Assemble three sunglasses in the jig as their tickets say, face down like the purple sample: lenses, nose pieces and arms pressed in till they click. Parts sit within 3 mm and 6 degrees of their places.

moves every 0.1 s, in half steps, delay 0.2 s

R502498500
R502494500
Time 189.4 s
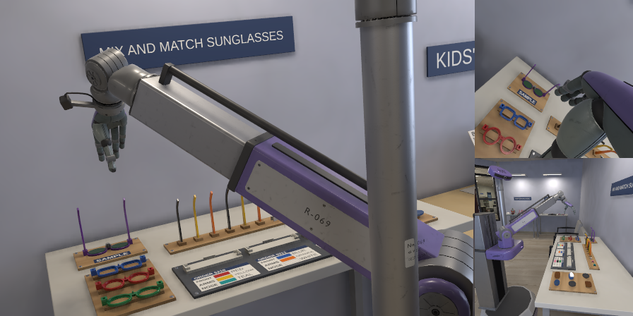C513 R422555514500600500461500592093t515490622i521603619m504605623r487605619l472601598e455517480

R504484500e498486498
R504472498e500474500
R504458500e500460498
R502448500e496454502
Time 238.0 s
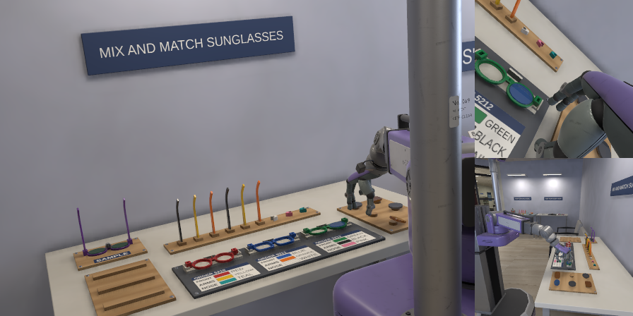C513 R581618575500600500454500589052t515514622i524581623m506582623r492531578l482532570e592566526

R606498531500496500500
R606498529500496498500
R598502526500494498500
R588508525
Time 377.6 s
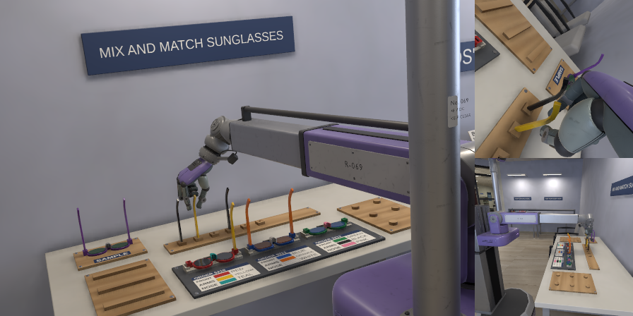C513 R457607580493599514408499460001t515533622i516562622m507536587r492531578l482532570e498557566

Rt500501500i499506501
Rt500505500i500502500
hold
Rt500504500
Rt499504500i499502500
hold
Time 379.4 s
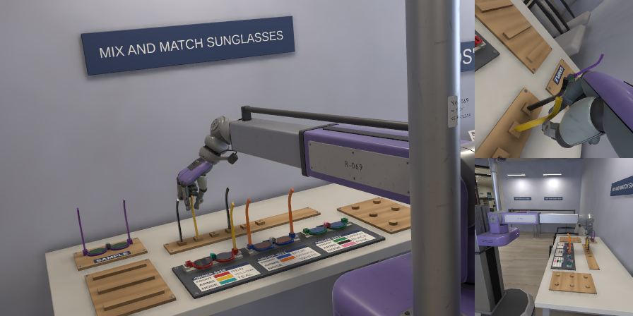C513 R457607580493599514408499460000t515540623i515564623m506537587r491531578l482532570e498557566

Ri501495499
Ri500499500r500500499
Ri499504501
Ri500503501
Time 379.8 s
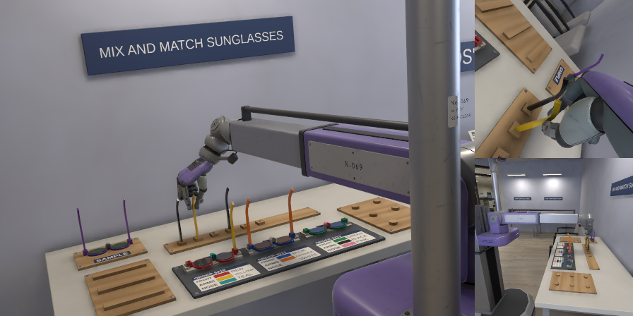C513 R457607580493599514408499460000t515540623i516560622m506537587r492532579l482532570e498557566

Rt500502499i500498500
Ri501496499
Ri501495499
hold
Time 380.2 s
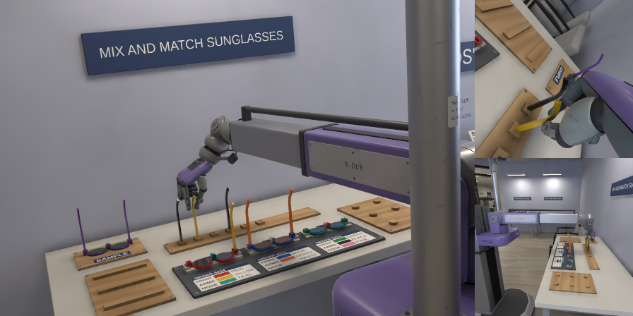C513 R457607580493599514408499460000t515540623i516560622m506537587r492532578l482532570e498557566

Rt500502499i499504501
Ri499504501
Ri499500500
Rt499501499i500496499
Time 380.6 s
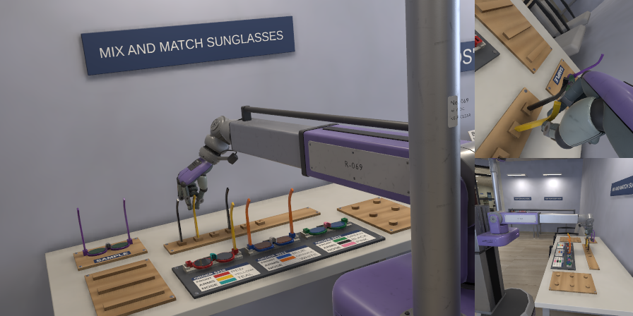C513 R457607580493599514408499460000t516540623i516562622m506537587r492532578l482532570e498557566

hold
Ri500497499
Rt499500500i500499500
Ri499505501
hold
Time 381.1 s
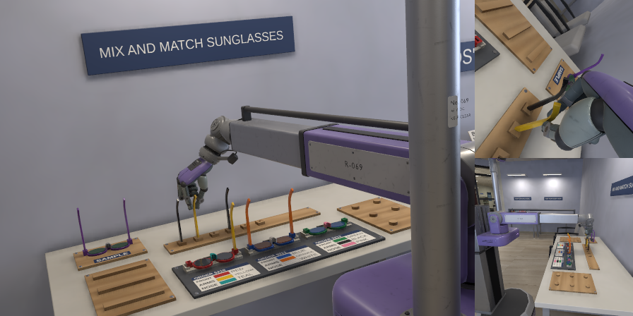C513 R457607580493599514408499460000t515539622i516558621m506537587r492532578l482532570e498557566

Rt500501500i500501500
Ri501496499
Ri500497499
Rt500501499i499503500
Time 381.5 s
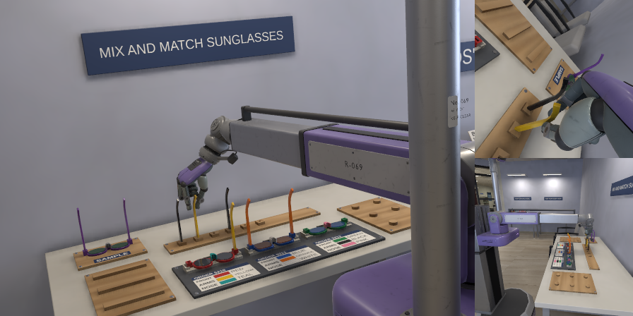C513 R457607580493599514408499460000t515538623i516560622m506537587r492532578l482532570e498557566

Ri499506501
Ri499506501
Ri499508501
Rt501511496i501496499m500499498r500499498l500500499
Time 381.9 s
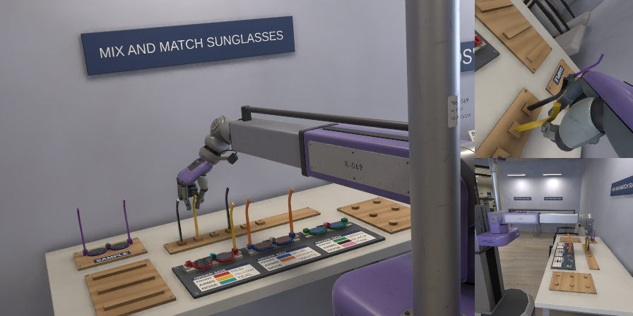C513 R457607580493599514408499460000t515539622i516564622m506536587r492532578l482532570e498557566

Rt503521490i503482495m500498496r500499496l501499497
Rt503524488i504477493m500498496r500499496l502499496
Rt501517492i502487496m500498496r500499496l502500496
Rt502522488i503480493m500498496r500499496l502500496
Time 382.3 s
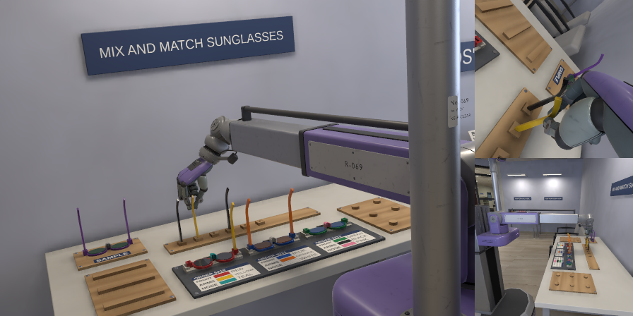C513 R457607580493599514408499460000t517545620i517560621m506536585r492531575l483531567e498557566

Rm500498496r500499496l501499496
Rm501498496r500499496l501499496
Rm501498496r500499496l500499496
Rt502522488i502479492m500498496r500499496
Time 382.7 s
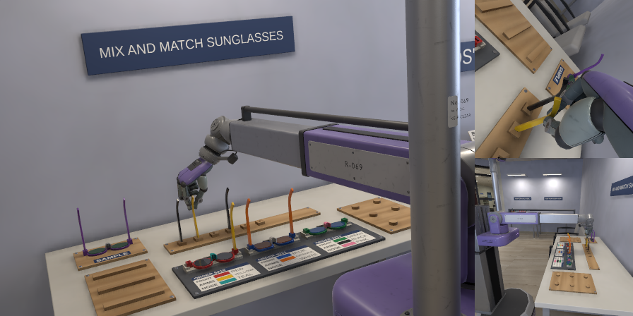C513 R457607580493599514408499460000t517546620i518560622m506536583r492529571l484530562e498557566

R502494498r500499496l500500498
R502478494m500499496r500499496
R503460486
R501452462m501499496r500500497l500501499
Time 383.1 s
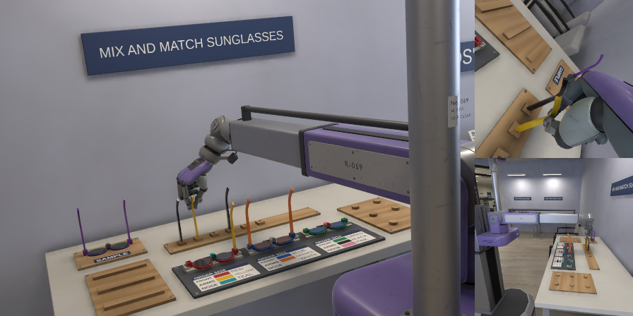C513 R457605580493599514408499460000t517546620i516560622m506536581r492528567l483530558e498555566

R501458432
R500472406i504478492m500499496
R501484394498498500500
R501490388m500499496r500501498
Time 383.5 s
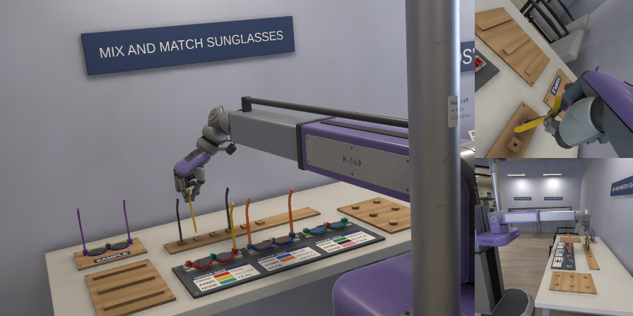C513 R457598568493599514408499460000t517546620i516560622m506536579r492528565l483531557e498549553

R499492388m501499496
R501494392
R500498404m500499496
R502514424
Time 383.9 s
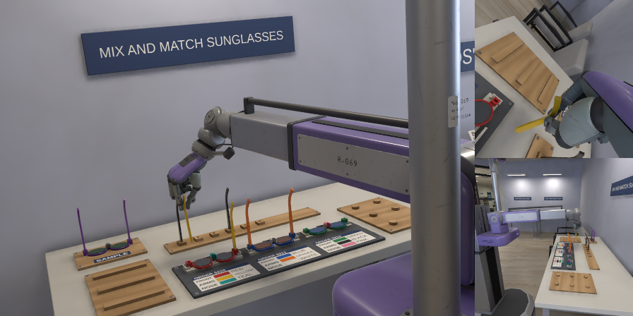C513 R456596545493599514409499459000t516546620i516560622m507535575r492529564l483531557e499548532

R502526450
R502522474i504477491m500499498
hold
hold
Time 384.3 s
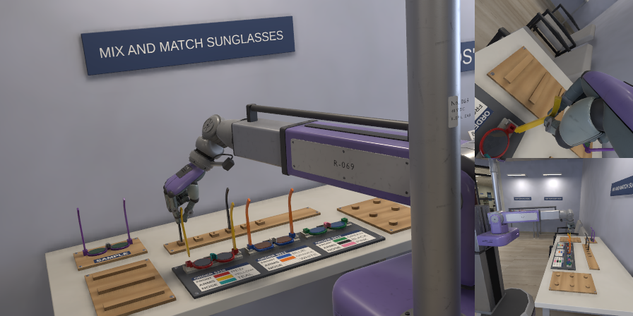C513 R456600533493599514409499459000t516546620i516560622m506534572r492529564l483531557e499551521

Rm500499498
hold
R500498496
R498500494
hold
